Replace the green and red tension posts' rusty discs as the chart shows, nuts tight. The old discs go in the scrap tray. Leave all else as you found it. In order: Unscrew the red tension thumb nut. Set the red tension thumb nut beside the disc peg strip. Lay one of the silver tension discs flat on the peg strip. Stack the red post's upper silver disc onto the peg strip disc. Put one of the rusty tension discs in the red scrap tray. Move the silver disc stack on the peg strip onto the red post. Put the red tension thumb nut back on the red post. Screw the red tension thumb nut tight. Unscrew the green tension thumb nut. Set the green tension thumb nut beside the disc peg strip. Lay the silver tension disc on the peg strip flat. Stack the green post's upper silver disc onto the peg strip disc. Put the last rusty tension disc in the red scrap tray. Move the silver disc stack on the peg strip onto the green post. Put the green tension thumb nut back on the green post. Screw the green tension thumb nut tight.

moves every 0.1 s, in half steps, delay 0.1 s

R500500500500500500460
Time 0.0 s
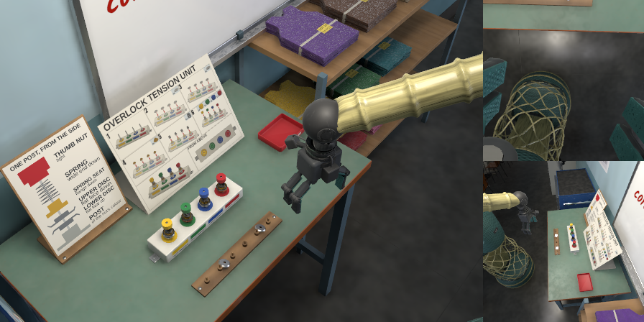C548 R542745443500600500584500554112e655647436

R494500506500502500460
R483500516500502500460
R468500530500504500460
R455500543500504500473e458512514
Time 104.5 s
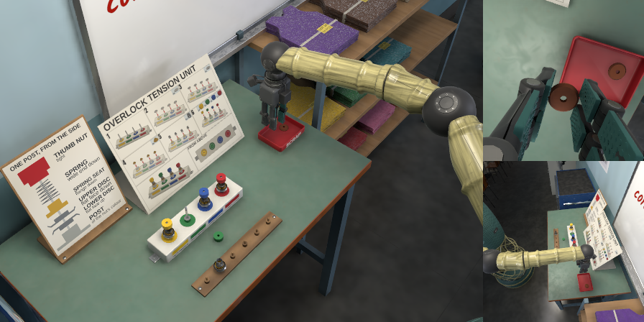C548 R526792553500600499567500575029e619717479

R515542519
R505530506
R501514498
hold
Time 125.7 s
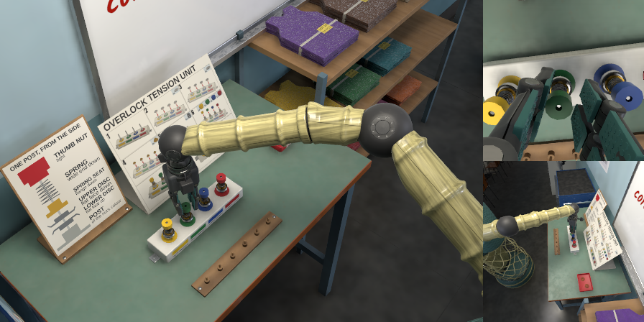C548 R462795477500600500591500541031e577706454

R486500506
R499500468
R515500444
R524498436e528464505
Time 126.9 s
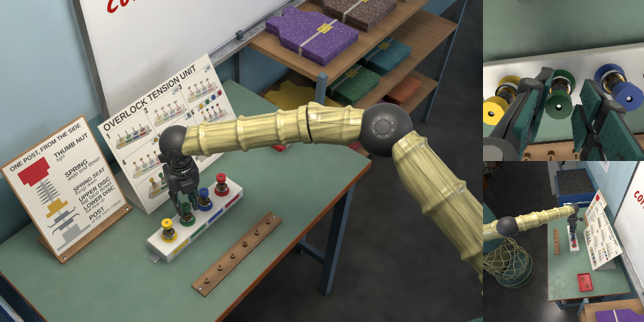C548 R462795477500600499591500541031e577706455

R484500505
R499500468
R517500447
R524500436
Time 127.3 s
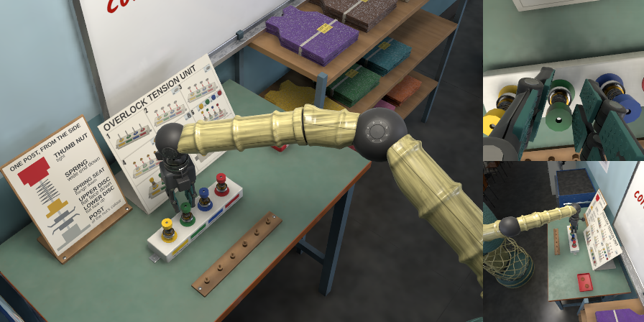C548 R461796477500600500591500541031e574709454

R525500439e526468504
R522498463
R516498495
R499498529
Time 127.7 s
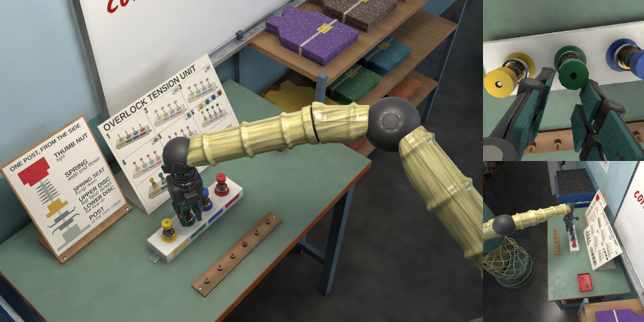C548 R466796467500600501591500541031e580702455

R484500552
R476500564
R475502559e475540499
R480500538
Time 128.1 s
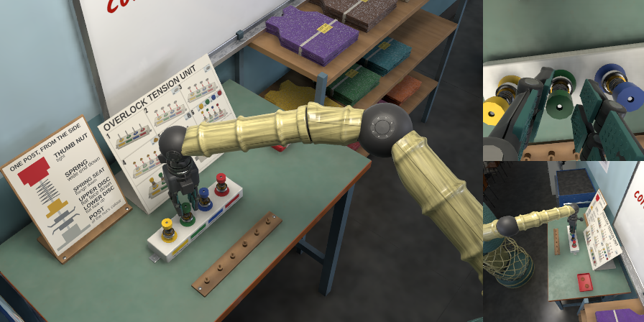C548 R462796477500600500591500541031e577706455

R484502503
R499500468
R515498446
R524498436e526466504
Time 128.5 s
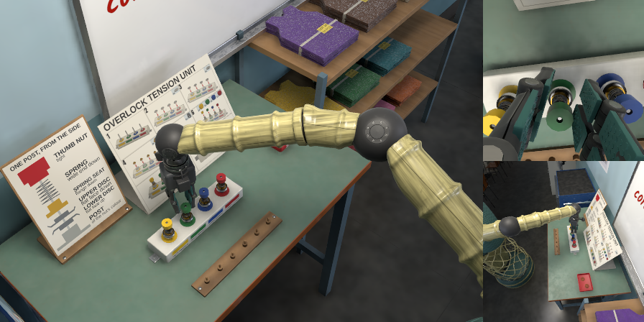C548 R461796477501600500591499541031e574709454

R525498439
R521498465
R514498494
R496500526
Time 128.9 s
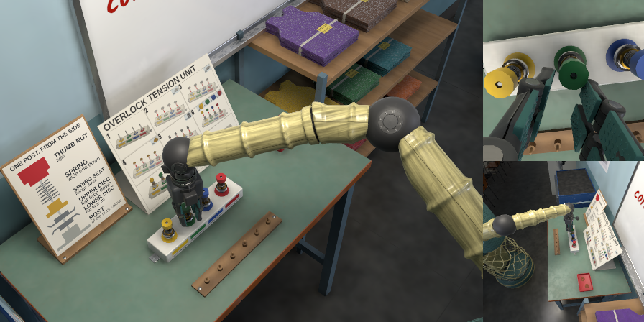C548 R466796467500600501591500541031e579702454

R478502543
R480502531
hold
hold
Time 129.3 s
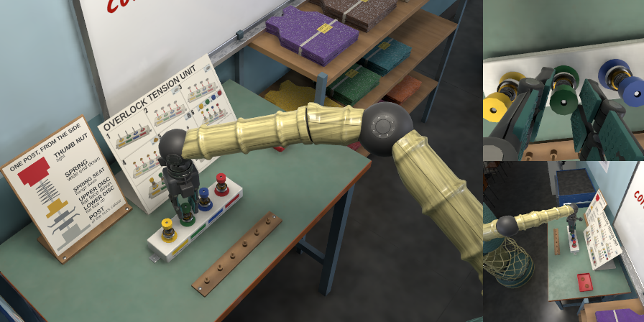C548 R462796473500600500591500541031e577705454

hold
R506500475e510490503
R515500452e516480503
R521496465
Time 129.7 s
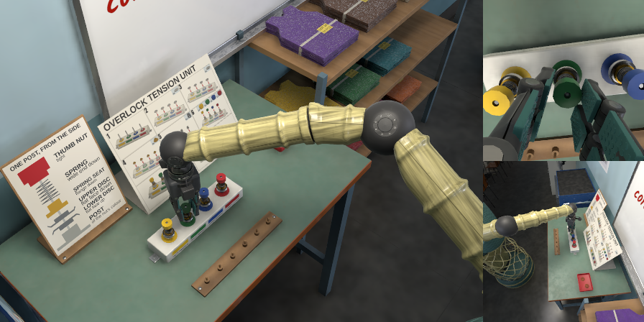C548 R464796470500600500591500541031e578704455

R516498495
R499500531
R481502553
R475502566
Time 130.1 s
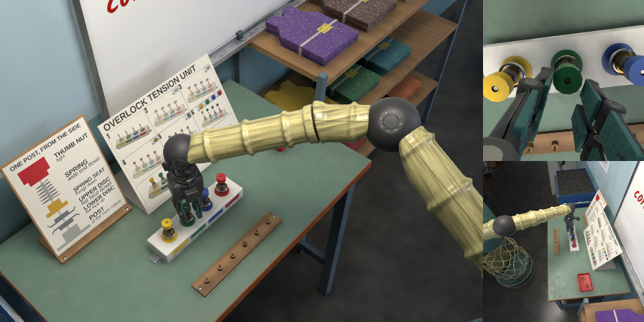C548 R465796470500600500591500541031e580702455

R477502560e475540499
R478500535
R486500506
R501500471
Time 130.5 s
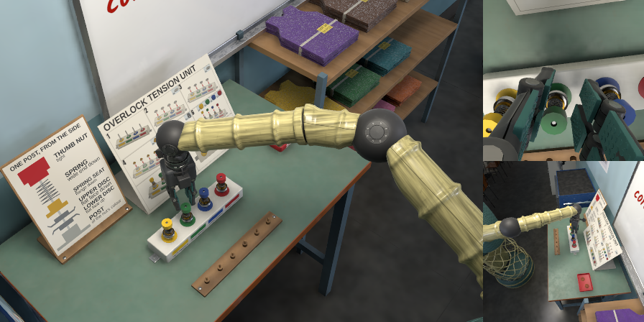C548 R460796480500600499591500541031e575710455

R517500447
R525498439e526464504
R525498441e526468504
R523498465e524476505
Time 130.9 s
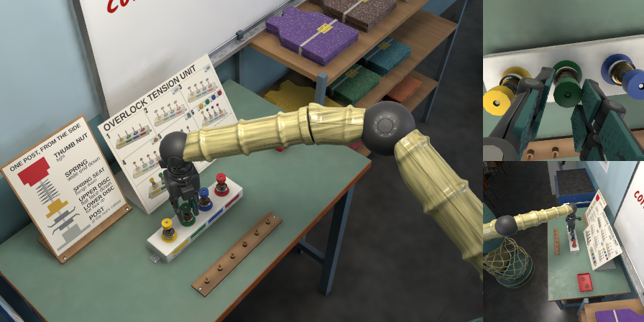C548 R464796470500600501591500541031e577704454

R516500495
R495500528
R477500545498500499470
R480500536
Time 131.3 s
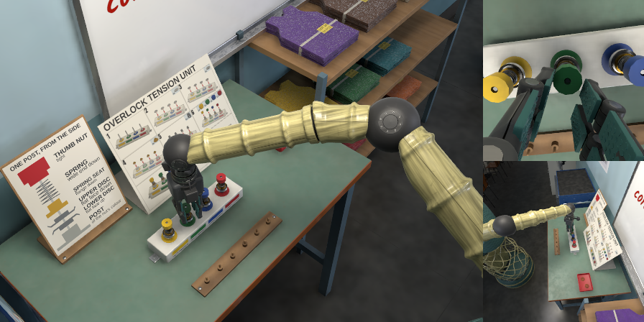C548 R465796470500600500591500541031e579702455

hold
R498500508
R498500508501506503500
R498500508501536503500e499494497
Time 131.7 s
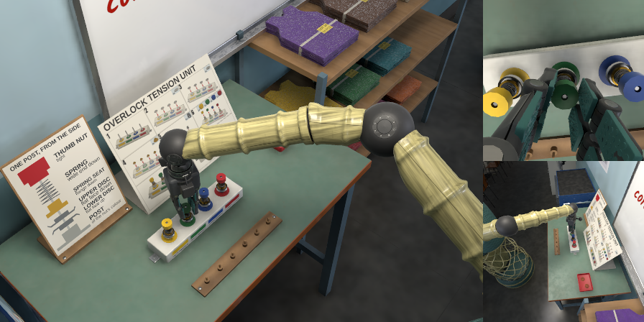C548 R463796472501600499591500541025e577705454

R498500508502568501500e495488490
R498500508502582501500e490482484
R500500506502580501500e491478482
R501500503502550501500
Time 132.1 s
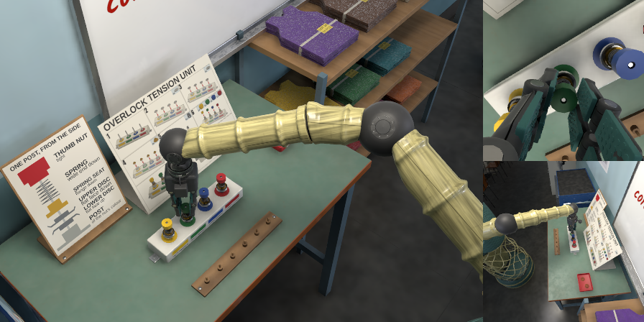C548 R463796473500600499600500494024e576703453

R499500502502518501500
hold
hold
R499500502500502500519
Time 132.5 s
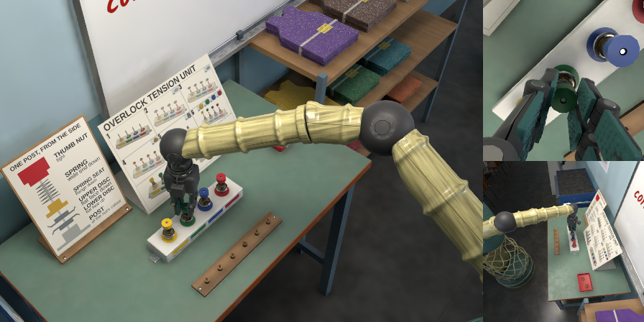C548 R463796473500600500598500481023e575701451

hold
hold
hold
R501492498
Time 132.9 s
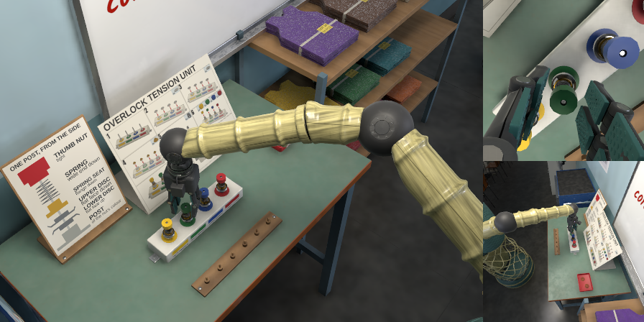C548 R463796474500600499598500480042e575701451

R501482498
R503468499
R503454499
R506440495e513472493
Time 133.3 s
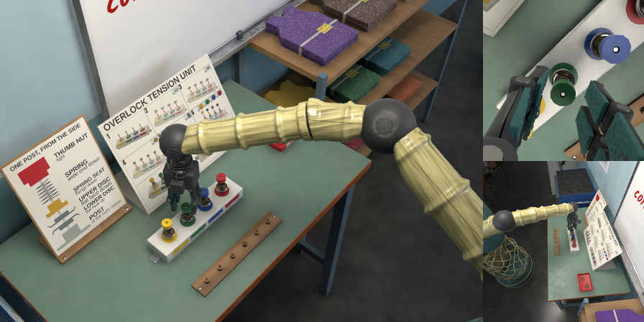C548 R463791473500600500598500480042e576699451

R512428489e521462494
R524430478e530452492
R535440467e540446494
R541458463e543450497
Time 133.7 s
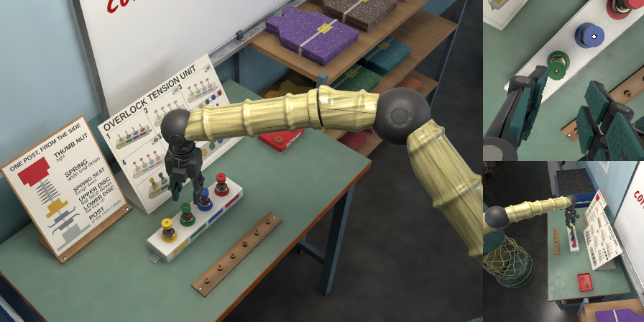C548 R467776470500600500598500480042e581690449

R540476464e538460499
R532490470e531472501
R524496478e521482500
R515500486e512490502
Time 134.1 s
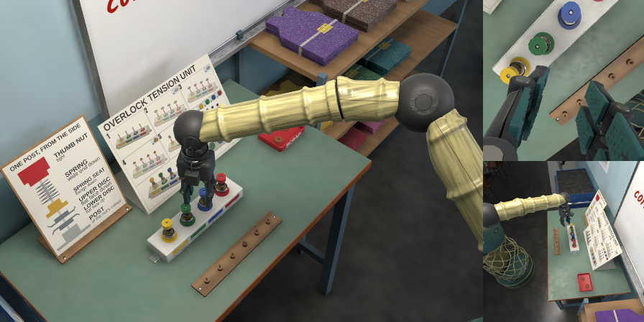C548 R475772463499600500598501480042e589681448

R506500494e504498501
Re500502500
hold
hold
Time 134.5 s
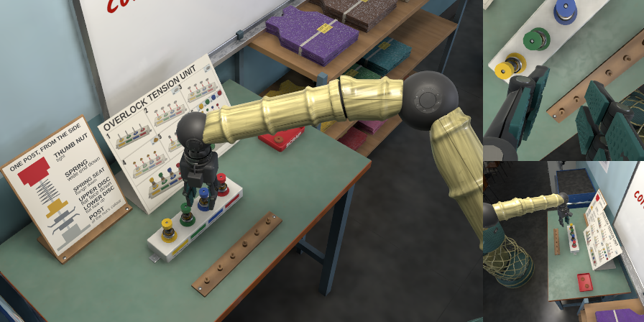C548 R476772462500600500598500480042e591680448

hold
hold
hold
hold
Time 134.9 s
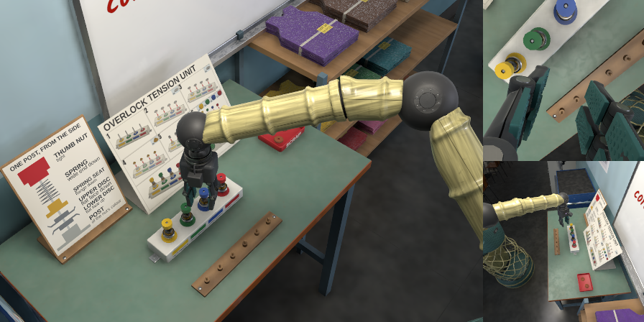C548 R476772462500600500598500480042e591680448

hold
hold
hold
hold
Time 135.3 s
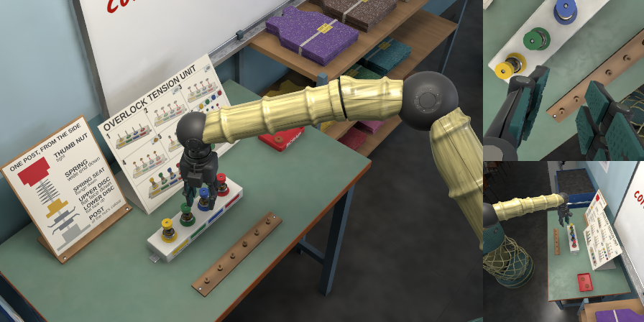C548 R476772462500600500598500480042e591680448

done
